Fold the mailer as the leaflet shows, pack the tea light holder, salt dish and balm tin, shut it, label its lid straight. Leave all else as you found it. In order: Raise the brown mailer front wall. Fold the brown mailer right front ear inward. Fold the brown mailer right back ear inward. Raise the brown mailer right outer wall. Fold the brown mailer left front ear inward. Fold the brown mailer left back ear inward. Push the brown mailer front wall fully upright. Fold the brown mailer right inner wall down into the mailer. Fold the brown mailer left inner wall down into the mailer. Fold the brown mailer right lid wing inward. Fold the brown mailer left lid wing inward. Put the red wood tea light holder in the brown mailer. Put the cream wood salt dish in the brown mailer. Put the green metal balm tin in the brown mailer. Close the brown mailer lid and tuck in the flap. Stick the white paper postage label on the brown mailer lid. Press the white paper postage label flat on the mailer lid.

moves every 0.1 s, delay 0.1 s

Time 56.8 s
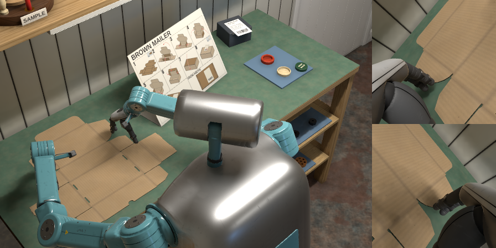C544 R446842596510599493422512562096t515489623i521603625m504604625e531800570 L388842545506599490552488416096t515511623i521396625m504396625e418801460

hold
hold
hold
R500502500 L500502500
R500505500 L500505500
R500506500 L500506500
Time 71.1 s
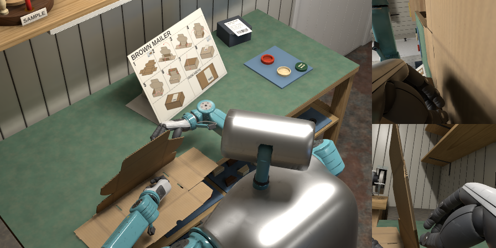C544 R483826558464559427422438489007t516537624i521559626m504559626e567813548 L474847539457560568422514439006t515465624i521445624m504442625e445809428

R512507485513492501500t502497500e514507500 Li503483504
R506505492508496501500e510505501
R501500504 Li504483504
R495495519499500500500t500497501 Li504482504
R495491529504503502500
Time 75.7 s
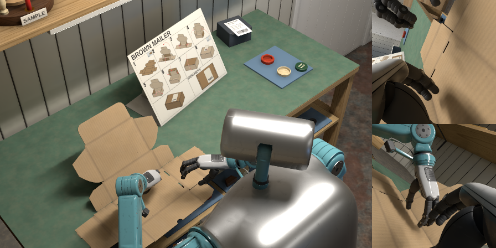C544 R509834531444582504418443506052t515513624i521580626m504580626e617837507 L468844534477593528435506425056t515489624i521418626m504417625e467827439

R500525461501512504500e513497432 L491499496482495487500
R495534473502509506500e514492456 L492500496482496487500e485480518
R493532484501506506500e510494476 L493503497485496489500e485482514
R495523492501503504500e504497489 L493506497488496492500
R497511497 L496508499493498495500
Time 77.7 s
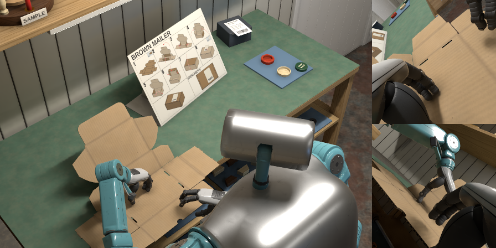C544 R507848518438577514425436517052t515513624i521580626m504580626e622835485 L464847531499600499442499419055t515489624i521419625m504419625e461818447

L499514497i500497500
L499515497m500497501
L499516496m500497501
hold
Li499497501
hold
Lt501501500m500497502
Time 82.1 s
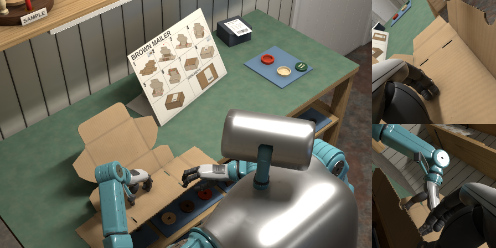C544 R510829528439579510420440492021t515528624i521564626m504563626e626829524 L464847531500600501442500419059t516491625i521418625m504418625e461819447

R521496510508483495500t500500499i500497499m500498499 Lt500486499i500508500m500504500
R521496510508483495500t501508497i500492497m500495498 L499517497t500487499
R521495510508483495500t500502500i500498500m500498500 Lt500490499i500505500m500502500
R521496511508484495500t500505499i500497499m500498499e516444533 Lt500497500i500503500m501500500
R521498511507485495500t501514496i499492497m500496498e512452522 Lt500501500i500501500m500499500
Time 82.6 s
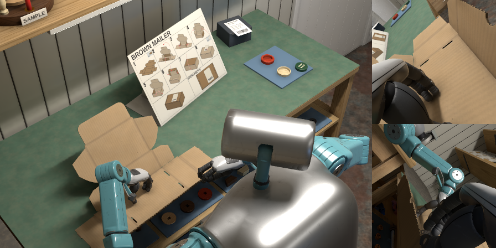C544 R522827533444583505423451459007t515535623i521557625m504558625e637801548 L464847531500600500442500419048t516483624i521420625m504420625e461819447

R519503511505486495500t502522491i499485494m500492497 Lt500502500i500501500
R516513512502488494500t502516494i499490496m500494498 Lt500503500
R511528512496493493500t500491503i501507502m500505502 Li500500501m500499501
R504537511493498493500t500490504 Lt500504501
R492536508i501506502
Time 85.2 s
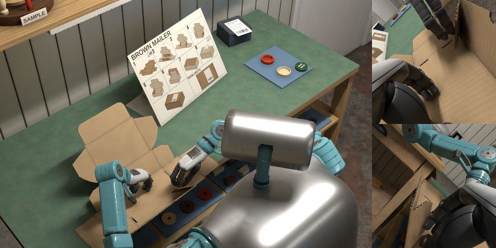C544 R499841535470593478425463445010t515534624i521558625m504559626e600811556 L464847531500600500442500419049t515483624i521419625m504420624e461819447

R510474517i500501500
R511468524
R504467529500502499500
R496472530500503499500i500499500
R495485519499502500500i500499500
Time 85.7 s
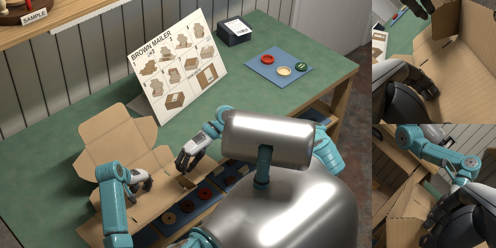C544 R502826546469593479424463446010t515534624i521560626m504559626e601803561 L464847531500600500442500419049t515483624i521419625m504420624e461819447

hold
hold
hold
hold
hold
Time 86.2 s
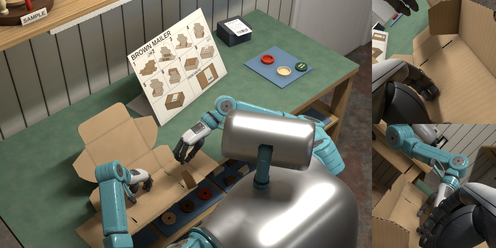C544 R502823549469593479424462447009t515534624i521559626m504559626e601803561 L464847531500600500442500419049t515483623i521419625m504420624e461819447

R498505522499506502500
R497508543498511505500
R498511552497513506500
R497511552497513506500
R496512550497513506500e495503498
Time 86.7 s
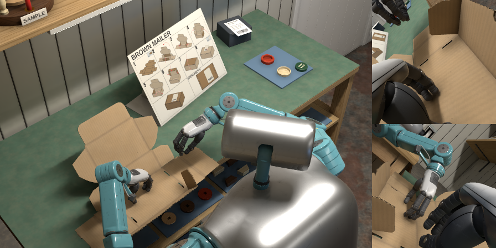C544 R500826566460589481420455461009t515534624i521559626m504559626e602805560 L464847531500600500442500419049t515483623i521419625m504419624e461819447

R493515548497512506500e489503499
R485521542499508504500
R478529534
R474532524
R474531515
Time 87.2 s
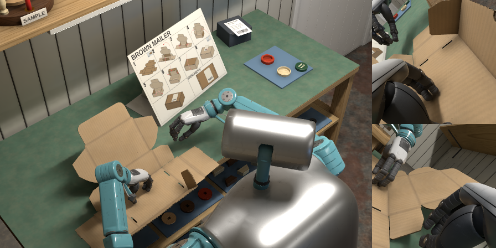C544 R493837587451585484419448473009t515534624i521559626m504559626e586806559 L464847531500600500442500419049t515483623i521419625m504419624e461819447

R475522500
R477513488
R485507489
hold
hold
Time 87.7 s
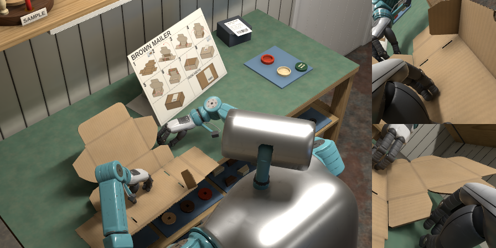C544 R483845585451586484419449473009t515534624i521559626m504559626e577807556 L464847531500600500442500419049t515483623i521419625m504419624e461819447

hold
R508496493500498499500
R517492484500496498500
R519490479500495497500
R515490476500493497500
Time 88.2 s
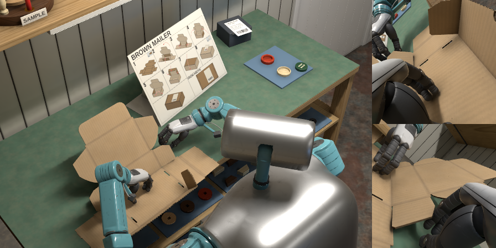C544 R488842581453587483419450470009t515534624i521559626m504559626e586809557 L464847531500600500442500419049t515483623i521419625m504420624e461819447

R508490474501491496500e516496504
R502491472501490496500e507494505
R492492473501490496500i500501500
R484493476502490496500
R477498479502493497500i500502500
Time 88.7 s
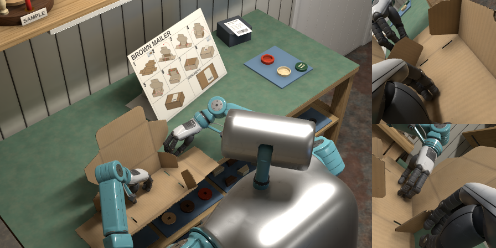C544 R490837567462590479421457456009t515534624i521557625m504559626e587807559 L464847531500600500442500419049t515483623i521419624m504420624e461819447

R474505482501496498500m500501500
R472511487500498499500m500503501
R471514494m500503501
R477514498i500499500m500503501
R485510502
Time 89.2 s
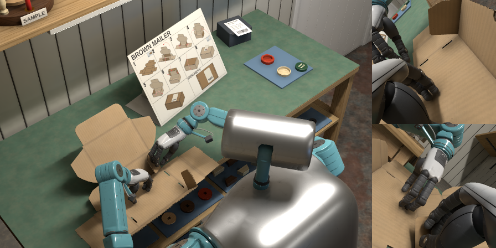C544 R477840559466591478423459451009t515534625i521559625m504558625e574807556 L464847531500600500442500419049t515483623i521419624m504420624e461819447

R498493506
R509477510m500502500
R516469517
R517469519500500499500
R518467508502498496500m500499500e515481514
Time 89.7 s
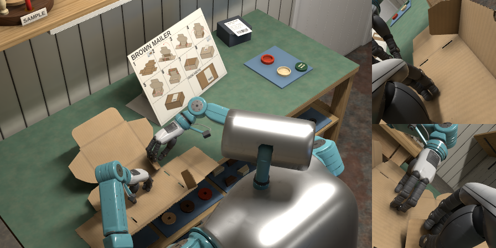C544 R480832564466591479423459451010t515534625i521558625m504560625e577802560 L464847531500600500442500419049t515483623i521419625m504420624e461819447

R519468493503496494500e517481514
R513479491502497495500
hold
hold
hold
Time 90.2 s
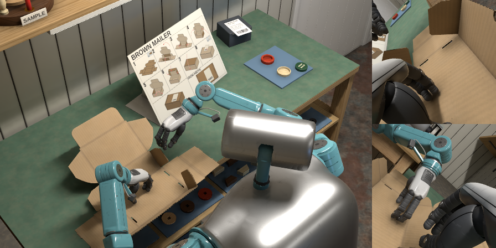C544 R487821563472594481422466447010t515534624i521558625m504559625e582797563 L464847531500600500442500419049t515483623i521419625m504420624e461819447

hold
hold
Re497506496
Re492515491
R499501501500500500500e488520487
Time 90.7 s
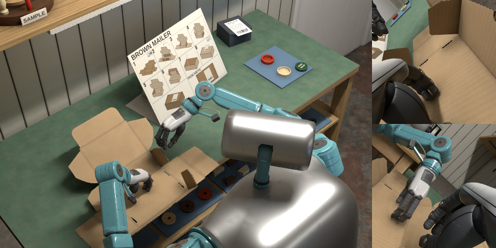C544 R487821563472594480422466447010t515534624i521558625m504559625e580800562 L464847531500600500442500419049t515483623i521419625m504420624e461819447

Re486520485
Re484519484
Re482517483
R498502501e481516482
Re479513482
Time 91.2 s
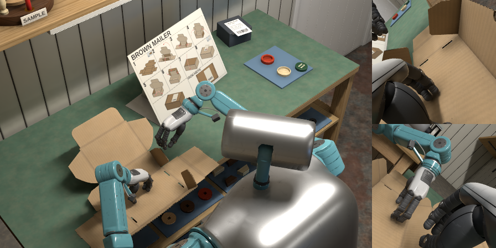C544 R487821563472594481422465447010t515534624i521558625m504559625e572810553 L464847531500600500442500419049t515483623i521419625m504420624e461819447

Re478511481
Re479508482
hold
hold
hold
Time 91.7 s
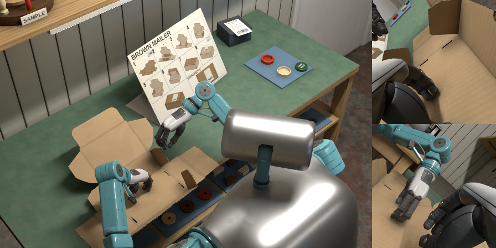C544 R487821563472594480422466447010t515534624i521558625m504559625e564813546 L464847531500600500442500419049t515483623i521419624m504420624e461819447

hold
R510505500500507502500t500497500i500504500m500504500
R522508499500514504500t500491500i500510500m500509500e534529488
R528510498499517505500t500486500i500515500m500514500e542533483
R527509498499518506500t500483500i500517500m500515500
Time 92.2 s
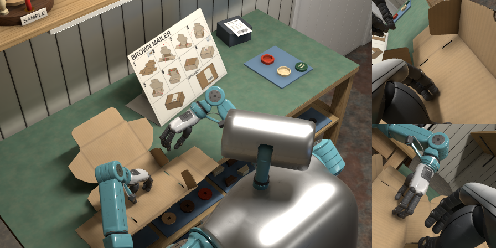C544 R494823563465592486416462460026t515526625i521568625m504568625e576822542 L464847531500600500442500419049t515483623i521419624m504420624e461819447

R526510497499518506500t500484500i500515500m500515500
R526510498499517505500
R526510498499517505500
R526510498499517505500
R526510497499517505500
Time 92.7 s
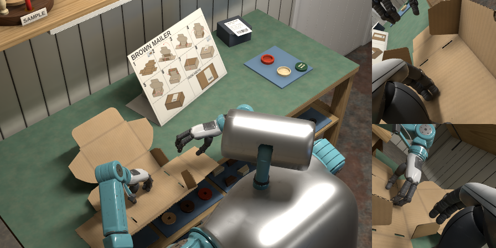C544 R510828562451587500413451492057t515511625i521582625m504583625e593835526 L464847531500600500442500419049t515483623i521419625m504420624e461819447

R526510498499517505500e529512463
R526510498499517505500e533508463
R526509498500517505500e530506461
R525510497500517505500e527503459
R524512498499517505500e528499460
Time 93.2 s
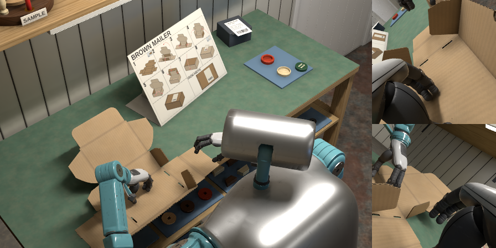C544 R522831561446583514419444517057t515511625i521583625m504583625e609839506 L464847531500600500442500419049t515483623i521419625m504419624e461819447

R518521500500513506500e533494468
R510531502502508508500e529493476
R500536506503504508500e517495487
R494533509502501506500e507497498
R495521507501500503500
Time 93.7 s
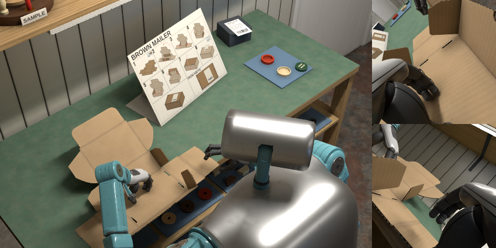C544 R526845563438575523430434526057t515511625i521583625m504583625e621837496 L464847531500600500442500419049t515483623i521419625m504419624e461819447

hold
hold
R499501501500500500500
hold
hold
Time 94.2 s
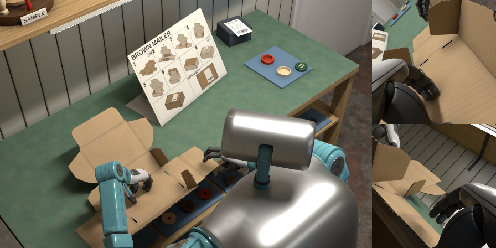C544 R526847564437574524431433526057t515511625i521583625m504583625e621836496 L464847531500600500442500419049t515483623i521419625m504420624e462819447

R491501509
R484498516499500499500
R486487514499497497500
R492475506499493496500
R491468501499488495500
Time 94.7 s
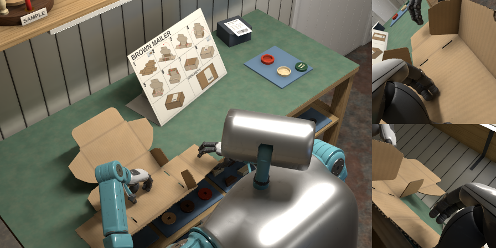C544 R521842568438576520427435523058t515510625i521583625m504583625e617837505 L464847531500600500442500419049t515483623i521419625m504420624e462819447

R487468498498485494500t500501500e494494543
R485470497498484493500e490491546
R483470495499483493500t498503500e487488548
R480472492499482493500t498504500e483486546
R478476488499482493500e478485541
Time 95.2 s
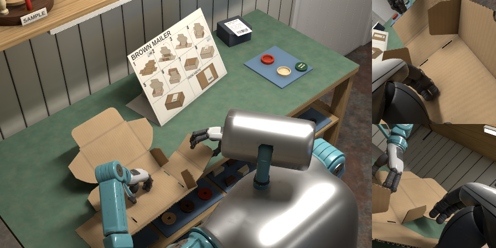C544 R514826564445584501416445501058t515510625i521583625m504583625e611832528 L464847531500600500442500419049t515483623i521419624m504420624e461819447

R477478485500483493500
R476478484501483493500
R474481483500485494500
R472484482501488494500
R470488479501491495500t500502499
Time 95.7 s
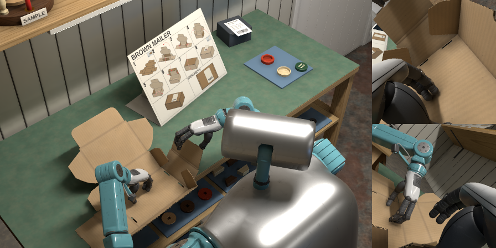C544 R502815554457590489413456476057t514511625i521583625m504583625e595824544 L464847531500600500442500419049t516483623i521419624m504420624e461819447

R470490479501493495500
R470495478501495495500
R470499478501498496500t501502500
R473505479
R478508482
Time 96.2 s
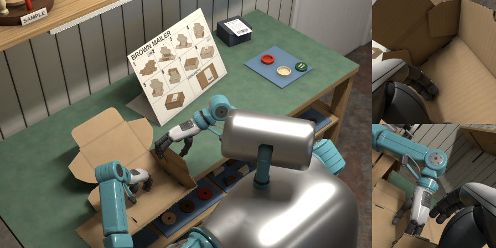C544 R488813542465593488412463469056t515511624i521583625m504583625e580820546 L464847531500600500442500419049t516483623i521419624m504419624e461819447

hold
R501503502500501500500t500501501e501504497
R517499518500502500500t500500501e514502502
R530497529500503500500
R537496534499504501500t501499500
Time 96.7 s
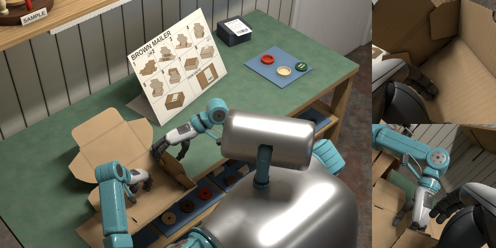C544 R492813545465593489412463471056t515512625i521583625m504583625e583821546 L464847531500600500442500419049t516483623i521419625m504419624e461819447

R538499534499506501500
R538503533499509502500t500499500
R536506529499511502500
R523505518500508501500
R507503507
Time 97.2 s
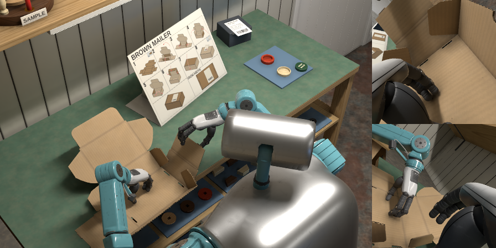C544 R510814561460591493410460485057t515511625i521583625m504583625e602822546 L464847531500600500442500419049t515483623i521419624m504420624e461819447

hold
hold
hold
hold
R498482502t500501500m500499500e491495508 L499506497t500496500i500507500m500504500
R496467501500498499500 L499495498498500502500t501486499i500514500m500508500
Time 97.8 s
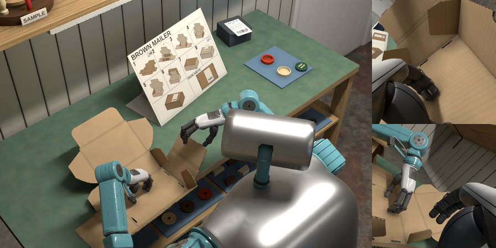C544 R510812561460592494410460485057t515511625i521583625m504583625e601821547 L464847531500600499442499419050t515484624i520418625m504419624e461819447

R488472498501493495500 L500491499499500501500t502475495i500521497m500512499
R482487494503489491500 L500489500t502474493i500520496m500511498
R482497494503489491500 L500494501t499508502i501496501m500499501
R490501496501494495500 Lt498511505i501495503m500501502
R498501499 Lt498509505i500501503m500506502
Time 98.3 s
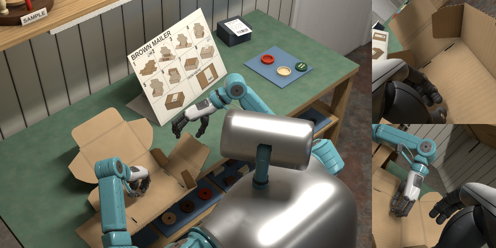C544 R504804559472596492409471471056t515511625i521583625m504582625e588812555 L464844531499600498442498419025t516470623i521433625m504429625e460818448

Lt499499501i500508501m500511500
Lt500494500i500505500m500506500
Lt500494500i500503500m500505500
R500500500 L500500500t501488497i500508498m500503499
R495500497501496497500 L500499500501500499500t500499500i500502500m500501500
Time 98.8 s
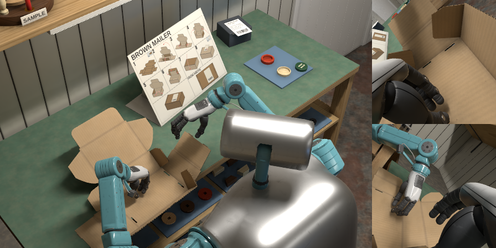C544 R504804559472596492409471471056t515511625i521583625m504582625e588812555 L464844531499600498442498419008t515464624i521442625m504440625e460817448

R488501494503492494500 L500499501502500499500t500501500i500499500m500501500
R480503492503489491500 L500500501
R475506489503487489500
R471513485504488490500 L500490498
R468520482505492491500 L498477494
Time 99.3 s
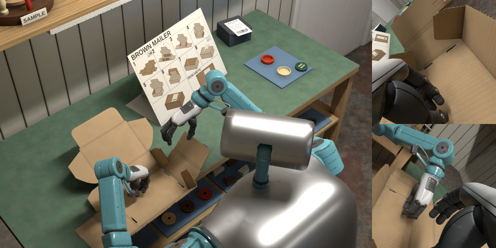C544 R494807553489599494413487452056t515511625i521583625m504582625e574805557 L464842531499600500442500419009t515465624i521441625m504441625e460817448

R466526479505494492500 L497465488
R465529478505494493500 L497458483
R469535480504496494500 L498462474
R476539484503497496500e487501492 L499471466
R485544488501498498500e497507493 L500482458e484500469
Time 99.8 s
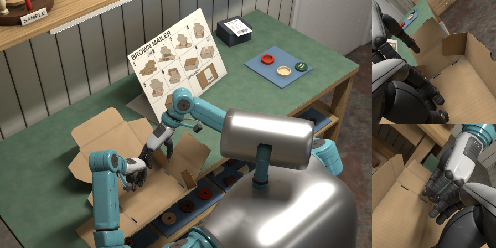C544 R478824543502600501417502444056t515511625i521583625m504582625e560804551 L463823519499600501442500419009t515465624i521441625m504441625e454814443

R492546493 L502490452e484502460
R496542496 L504496451501500499500
R499533499 L505500455504500499500
R500527500 L505504462509500499500
R500524500 L506508467515500499500
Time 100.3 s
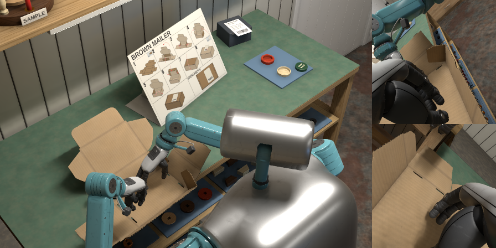C544 R476844541502600501418502443056t515511625i521583625m504582625e562810547 L466821496499600508442506419009t515465624i521441625m504441625e452819420

R500516500 L507510470518501499500
R500506500501500500500 L508511471518501499500
Rm500501500 L508511473518500499500
R498500499500500500500i500499500 L498499499501500500500
hold
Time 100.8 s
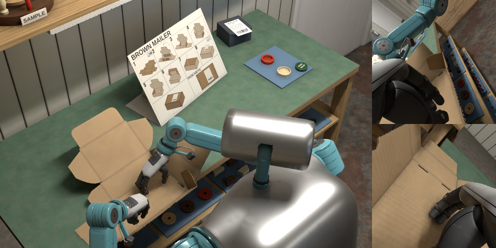C544 R476847541501600501418502443056t515511625i521582625m504582625e562811546 L468822490499597524441519421009t515465624i521441625m504441625e458823405

hold
hold
hold
L500498500500500500500
L502495501
L503494502
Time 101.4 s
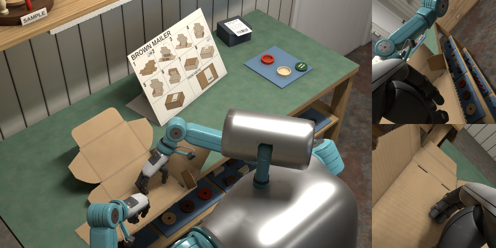C544 R476847541501600501418502443056t515511625i521582625m504582625e562811546 L469821490499597525442520421009t515465624i521441625m504441625e457823406

L502495503
hold
L501499501
hold
hold
L500500500e503503503
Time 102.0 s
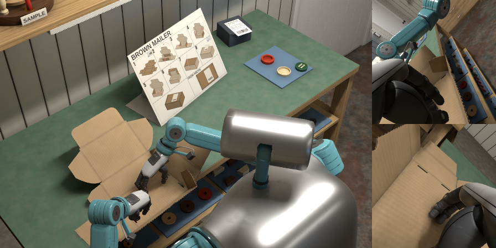C544 R476847541501600501418502443056t515511625i521582625m504582625e562811546 L469820491499597525441520421009t515465624i521441625m504441625e456822407

Le512511511
Le521518520
Le525519525
Le526517526
Le526514527
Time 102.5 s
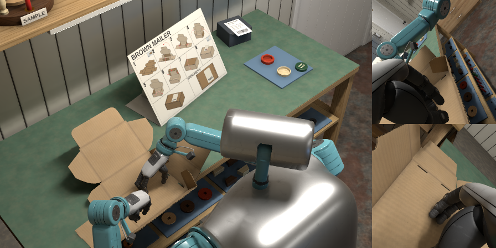C544 R476847541501600501418502443056t515511625i521582625m504582625e562811546 L469820491499597525441520421009t515465624i521441625m504441625e466830417

Le526511528
Le525509528
Le517505520
hold
hold
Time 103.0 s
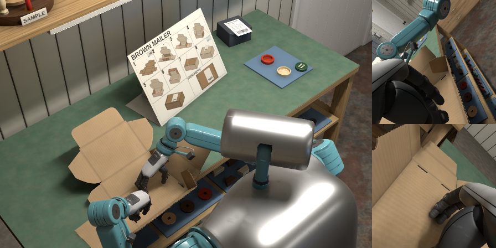C544 R476847541501600501418502443056t515511625i521582625m504582625e562811546 L469820491499597525441520421009t515465624i521441625m504441625e476834428

hold
R499500499 L499500499 B500499500
R497500497 L497500497 B500497500
R495500495 L495500495 B500494500
R493500494 L493500494 B500491499
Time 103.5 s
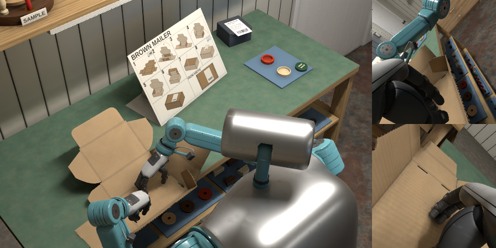C544 R475847540501600501418502443056t515511625i521582625m504582625e562811546 L469820490499597525441520421009t515465624i521441625m504441625e476834428

R491500493 L491500493 B500489499
R489500491 L490500492 B500487499
R488500490 L488500490 B500486499
R488500490500499500500 L488500490 B500486499
R488500490 L488500490 B499485499
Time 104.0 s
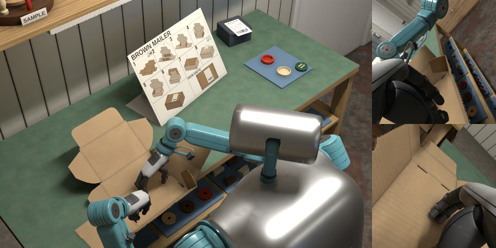C544 R476847541501600501418502443056t515511625i521582625m504582625e562810548 L469819491499597525441520422009t515465624i521441625m504441625e479833430

R488500489 L488501489500499500500 B499485499
R489500490 L489500490 B500486499
R489500491 L490500491 B500488499
R490501493 L490501493 B500490499
R493500494 L493500494 B500492499
